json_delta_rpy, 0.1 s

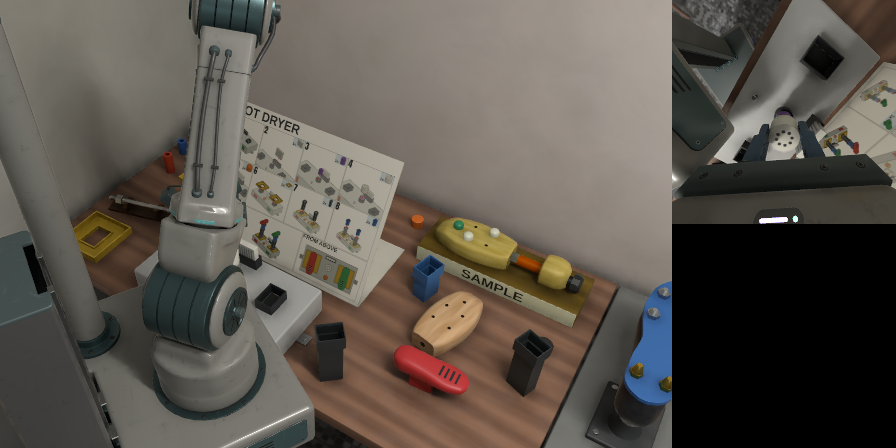R 196 283 123, -1 0 -100, 37 93 0, 40. Base. Camera -78 -620 1059, 36 64 -68, 87 -49 1

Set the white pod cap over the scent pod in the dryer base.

{"arm": {"position": {"x": -0.1, "y": -0.3, "z": -0.3}, "rotation": {"roll": 0.0, "pitch": 0.0, "yaw": 0.5}, "grip": 0.32}}
